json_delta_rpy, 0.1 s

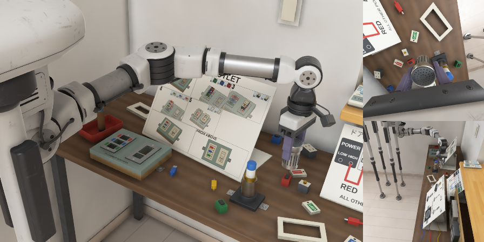R 749 -388 869, 0 1 -100, -98 18 0, 49. Base. Camera -171 -617 1459, 74 46 -49, 54 -84 2

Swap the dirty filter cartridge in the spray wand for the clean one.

{"arm": {"position": {"x": -11.7, "y": 18.5, "z": 8.0}, "rotation": {"roll": -0.1, "pitch": 0.1, "yaw": -1.3}, "grip": 0.35}}
